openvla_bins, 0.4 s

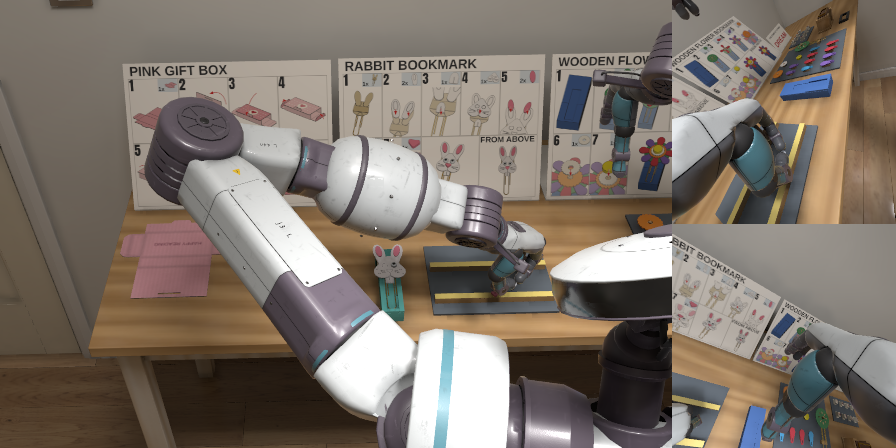R 470 -140 1255, 1 73 68, 17 -67 72, 119, tips 21 -14 152, 30 130 154, 6 130 155. L 320 109 1356, 2 73 68, -75 46 -48, 0, tips 24 -45 133, 27 -71 135, 9 -55 80. Base. Camera 1049, -1 -73 -68

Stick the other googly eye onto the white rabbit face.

128 128 128 128 128 128 255 128 128 128 128 128 128 128 128 128 65 110 133 127 122 123 0 128 128 128 128 128 128 128 128 128 128 128 128
